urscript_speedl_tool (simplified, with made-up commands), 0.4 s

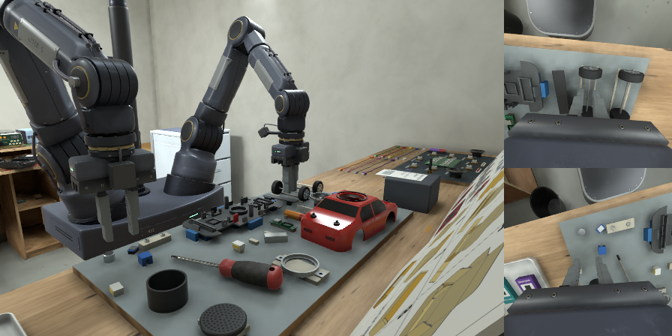R -209 211 476, 0 100 0, 77 0 64, 28. L 101 255 843, 0 100 0, 66 0 75, 16. Base. Camera 298, 0 23 97, 100 1 0

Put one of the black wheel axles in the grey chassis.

right: speedl(in_tool([0.000, 0.000, 0.000, 0.00, 0.00, 0.00]), a=5)
right: rq_move(189)
left: speedl(in_tool([0.000, 0.000, 0.000, 0.00, 0.00, 0.00]), a=5)
left: rq_move(255)
set_base([0.000, 0.000, 0.000])
